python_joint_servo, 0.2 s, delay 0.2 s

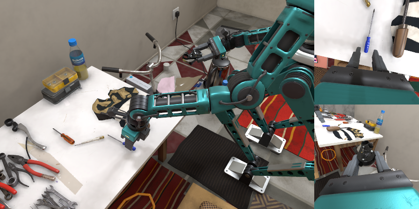R joints -4 0 -13 70 -82 36 -134, 432 -4 100, 62 75 -24, 77 -52 38, 48. L joints 8 28 22 59 29 -68 151, 389 536 51, 22 2 -98, 9 -100 0, 36. Torso joints 21. Camera 15 894 771, 41 -56 -72, -81 -58 -1
right.servo_j([-0.067, 0.002, -0.230, 1.228, -1.428, 0.633, -2.341])
right.gripper.move(0.048)
left.servo_j([0.143, 0.482, 0.385, 1.028, 0.499, -1.181, 2.637])
left.gripper.move(0.036)
torso.move(0.021)

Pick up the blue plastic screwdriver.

right.servo_j([-0.068, 0.002, -0.230, 1.228, -1.427, 0.635, -2.342])
right.gripper.move(0.038)
left.servo_j([0.169, 0.478, 0.377, 0.965, 0.494, -1.141, 2.618])
